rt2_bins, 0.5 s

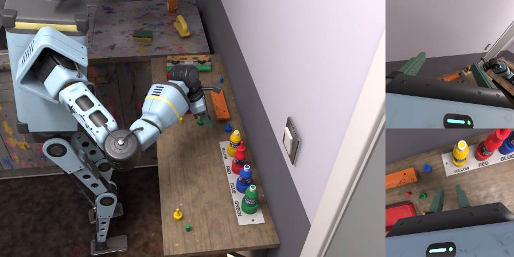R 467 -343 1025, 37 -6 -93, -15 -99 1, 30. L 473 211 1312, 68 -73 -11, -72 -68 13, 110. Base. Camera 178 -1293 1898, 18 72 -68, 97 -24 0

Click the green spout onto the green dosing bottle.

0 120 212 104 129 130 164 186 128 128 128 128 128 128 0 128 128 128
